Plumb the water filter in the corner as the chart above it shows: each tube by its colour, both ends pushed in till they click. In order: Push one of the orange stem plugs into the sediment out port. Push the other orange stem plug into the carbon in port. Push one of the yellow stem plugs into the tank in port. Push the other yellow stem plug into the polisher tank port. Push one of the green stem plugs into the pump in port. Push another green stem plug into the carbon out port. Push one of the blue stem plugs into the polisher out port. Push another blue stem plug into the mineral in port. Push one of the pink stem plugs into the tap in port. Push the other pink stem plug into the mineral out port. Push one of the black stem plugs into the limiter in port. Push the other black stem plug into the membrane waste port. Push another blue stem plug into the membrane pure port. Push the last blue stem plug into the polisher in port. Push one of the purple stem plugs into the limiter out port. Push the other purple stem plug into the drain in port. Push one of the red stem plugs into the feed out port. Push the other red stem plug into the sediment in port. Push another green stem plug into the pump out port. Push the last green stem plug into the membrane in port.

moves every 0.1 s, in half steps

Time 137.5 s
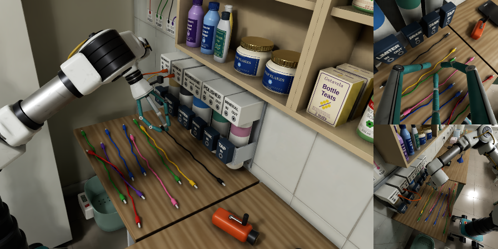C533 R489658482552584483444518419031t500478699i519511699m482511700e455563412

R576554433489548503500e543568506
R578556432488548500500e546578504
R580558429487548499500e545582503
R582562425486548496500
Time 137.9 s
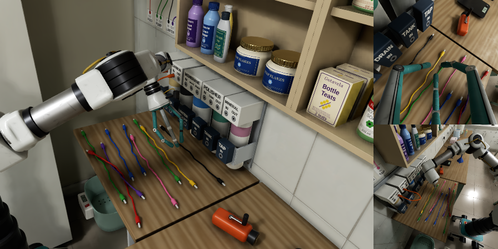C533 R501667470544582464424513436031t500478699i519511699m482511700e462574412

R583570423486546496500
R577580427487542495500
R561580438489534496500
R542572455e525572505
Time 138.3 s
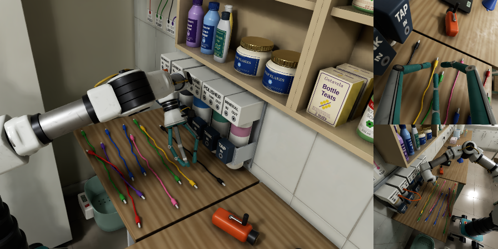C533 R513679458535579450412510454031t500478699i519511699m482511700e467586413

R524554470495512497500
R510534483
hold
R499504497
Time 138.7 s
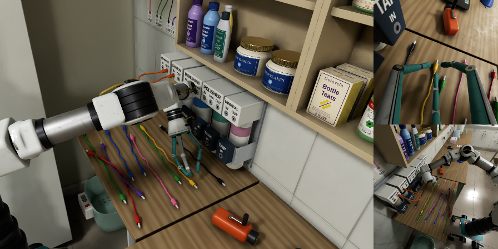C533 R515685454534578447410510457031t500478699i519511699m482511700e469592413

hold
hold
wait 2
R498512492500502500500
R497526485500504500500
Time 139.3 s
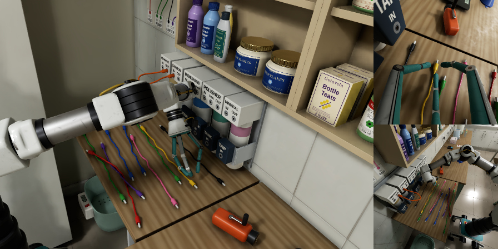C533 R515686454534578447410510457031t500478699i519511699m482511700e469593413

R498542476500506500500
R500546477500506500500
R499546481500506500500
R498540487t500502500i498499500m502498500
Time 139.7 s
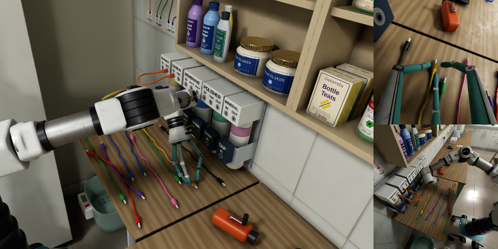C533 R515692451532578446409510460028t500478699i519511699m486510698e471596412

R498532492t500504499i495497499m501498500
R500528493t500513497i484491495m508493498
Rt500525490i470482486m518487491
Rt500538482i459476475m529478482
